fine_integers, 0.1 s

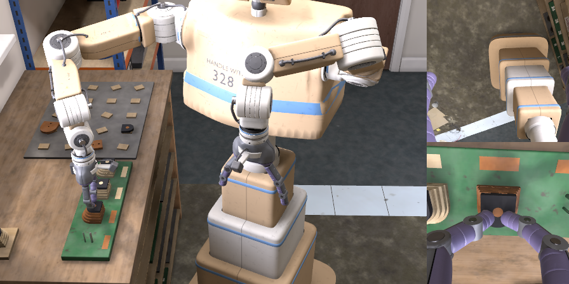R 397 -332 879, 0 0 -100, 91 41 0, 6, tips 0 -12 146, 0 11 147. L 412 161 1123, 0 0 -100, 0 -100 0, 126, tips 0 75 146, 0 -74 147. Base. Camera 1316 557 2022, -69 -38 -61, -46 89 -3
39730,-33248,87905,17051,26330,19,625,0,-1197,14614,0,1089,14700,41228,16142,112310,31416,-3,-25,12610,0,7455,14602,0,-7402,14657,0,0,0

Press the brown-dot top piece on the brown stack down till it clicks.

39813,-33246,87784,17050,26330,17,0,0,-697,14614,0,489,14701,41244,16146,112292,31418,-3,-14,12610,0,7455,14602,0,-7402,14656,15,4,0
